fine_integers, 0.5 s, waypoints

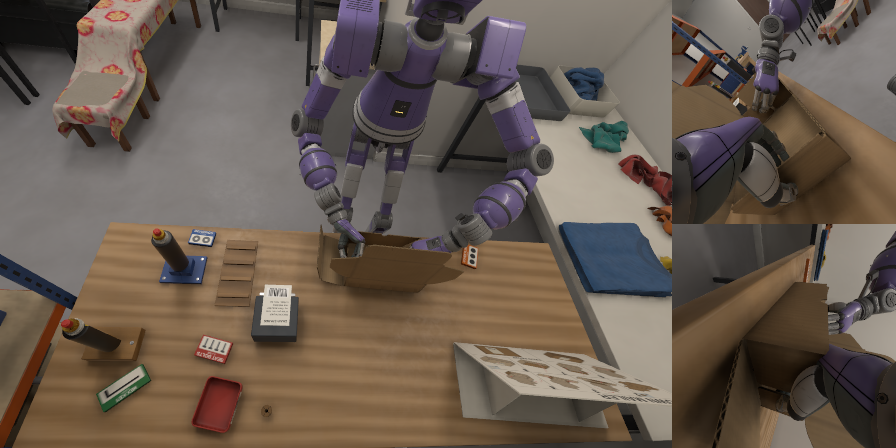R 494 -103 43, 87 -7 -48, 8 100 0, 0, tips 12 37 124, 20 48 124, 8 49 125, -12 51 121. L 466 119 53, 19 2 -98, -6 100 0, 32, tips 15 -24 123, 21 -70 124, 4 -71 124, -12 -71 122. Base. Camera 922 -210 937, -54 5 -84, -9 99 12
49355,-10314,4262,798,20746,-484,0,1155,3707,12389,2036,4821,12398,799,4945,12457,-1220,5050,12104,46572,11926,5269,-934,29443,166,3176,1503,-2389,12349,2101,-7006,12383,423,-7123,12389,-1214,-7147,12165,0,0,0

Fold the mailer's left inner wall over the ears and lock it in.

49186,-10353,3299,711,20574,-446,0,1981,7603,10290,1923,3039,11413,550,3880,11880,-1138,4528,11893,46973,12501,2656,-634,26266,288,662,1720,-4378,11928,2098,-6118,12329,424,-6557,12380,-1213,-6635,12164,2,-12,-4
